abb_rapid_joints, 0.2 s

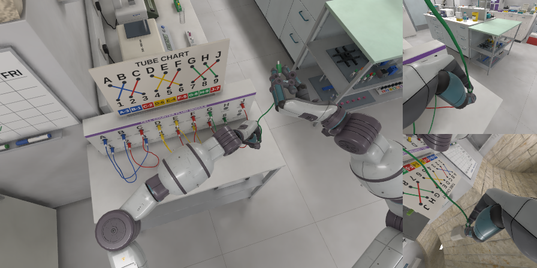R joints 140 66 -64 104 92 -28 -80, 790 -295 1480, 98 0 17, -1 100 5, 0, tips 21 44 153, 24 72 156, 9 55 81. L joints 136 12 -88 83 94 -50 53, 755 -305 1075, -27 -42 -86, -85 52 1, 0, tips 21 -42 153, 24 -70 155, 9 -53 89. Torso joints 304. Base. Camera 427 47 2002, 42 -13 -90, -29 -96 0
T_ROB_R: MoveAbsJ [140.2,66.4,-63.5,104.3,91.9,-28.0,-79.9], vmax, fine, tool0;
T_ROB_R: g_MoveTo 0.0;
T_ROB_R: Set_thumb [20.7,43.5,152.8];
T_ROB_R: Set_index [23.9,72.3,155.8];
T_ROB_R: Set_middle [8.7,54.8,81.3];
T_ROB_L: MoveAbsJ [136.4,11.6,-87.7,83.2,94.4,-50.4,53.2], vmax, fine, tool0;
T_ROB_L: g_MoveTo 0.0;
T_ROB_L: Set_thumb [21.5,-41.6,153.0];
T_ROB_L: Set_index [24.3,-70.2,155.0];
T_ROB_L: Set_middle [8.7,-53.2,89.0];
Set_torso [303.9];
Set_base [0.0,0.0,0.0];

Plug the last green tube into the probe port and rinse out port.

T_ROB_R: MoveAbsJ [140.3,66.4,-63.6,104.3,92.2,-28.5,-79.4], vmax, fine, tool0;
T_ROB_R: Set_thumb [21.2,50.5,150.8];
T_ROB_R: Set_index [25.0,64.9,153.6];
T_ROB_R: Set_middle [8.7,55.3,80.9];
T_ROB_L: MoveAbsJ [136.7,11.7,-87.7,83.4,94.2,-50.5,52.9], vmax, fine, tool0;
T_ROB_L: g_MoveTo 0.1;
T_ROB_L: Set_thumb [22.5,-53.3,149.5];
T_ROB_L: Set_index [26.3,-58.2,150.5];
T_ROB_L: Set_middle [8.7,-53.3,84.9];
Set_base [-0.1,0.1,0.0];
